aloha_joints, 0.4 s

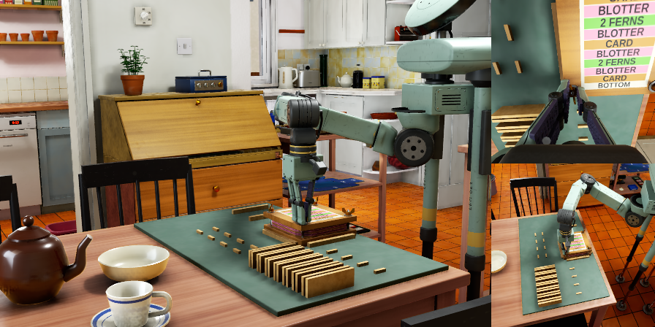R joints 25 106 -82 110 -73 91 -22, 611 240 837, 0 0 -100, -95 -32 0, 11. Torso joints 542. Base. Camera 946 1601 1199, -14 -98 -16, -99 15 -2
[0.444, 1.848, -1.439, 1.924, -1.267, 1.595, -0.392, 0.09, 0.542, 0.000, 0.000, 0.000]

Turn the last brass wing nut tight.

[0.449, 1.848, -1.435, 1.931, -1.271, 1.590, -0.389, 0.25, 0.542, 0.000, 0.000, 0.000]
